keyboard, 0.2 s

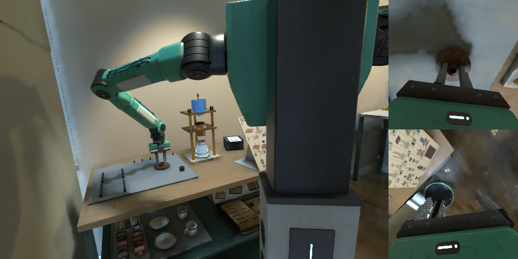R 690 -10 961, 0 100 0, 99 0 -16, 110. L -218 424 1075, 0 100 0, 93 0 37, 29. Base. Camera 461, -2 22 98, 100 7 0

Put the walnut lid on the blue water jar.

L> r11 s1 x29
